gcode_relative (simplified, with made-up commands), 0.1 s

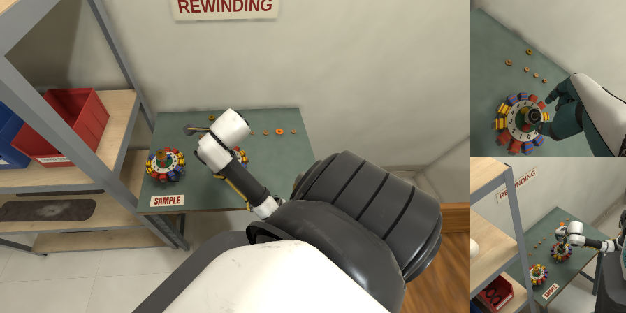R 360 -343 972, 0 0 -100, 69 -72 0, 22, tips 15 22 126, 15 74 127, 6 44 75, -10 41 66, -22 39 60. Base. Head -45 55. Camera 42 -55 1528, 40 -40 -82, -71 -71 0

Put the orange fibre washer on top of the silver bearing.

G91 G1 X0.0 Y0.0 Z0.0 A0.0 B0.0 C0.0 S63.8
M100 (thumb) 0.6 -7.9 -1.5
M100 (index) 0.6 6.8 -1.8
